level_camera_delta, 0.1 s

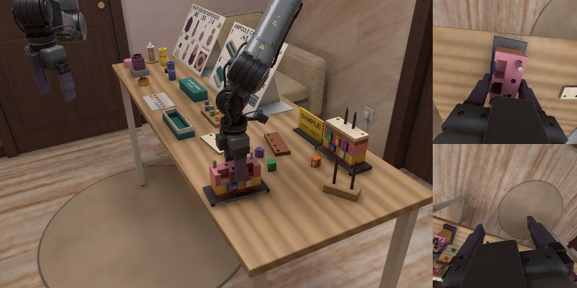R -438 372 923, 0 100 0, -85 0 53, 94. L 23 585 841, 0 100 0, -32 0 95, 62. Base. Camera 1481, -2 51 86, 100 5 0

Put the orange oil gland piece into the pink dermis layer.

R500500500 L500495500 B500500500
